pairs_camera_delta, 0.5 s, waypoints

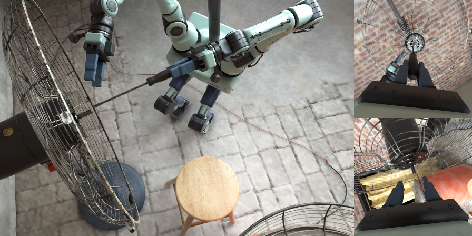R -239 -110 832, -9 98 -17, 6 18 98, 50. L -12 -140 876, -89 43 -17, 33 35 -87, 26. Camera 1775, 1 -42 -91

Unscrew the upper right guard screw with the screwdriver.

R: position x=-35 y=+4 z=-21 rotation rx=-12.2 ry=+1.0 rz=+12.4 | L: position x=-34 y=-13 z=-29 rotation rx=-16.2 ry=+7.6 rz=-2.9 grip=-26
